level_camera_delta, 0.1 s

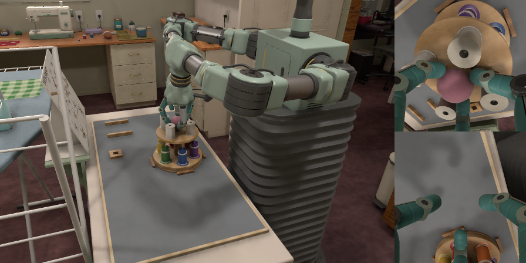R -62 526 1149, 0 100 0, 83 -1 -56, 51, tips 0 -33 146, 29 17 146, -29 17 147. L -54 475 940, -7 98 20, 33 21 -92, 38, tips 0 21 145, 27 -12 146, -27 -11 147. Base. Camera 638, 1 48 88, 100 -2 0

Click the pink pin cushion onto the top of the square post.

R500500500500500500501t500500500i500500500m500500500 L501507500500500500485t500499499i488503496m513502496 B500500500
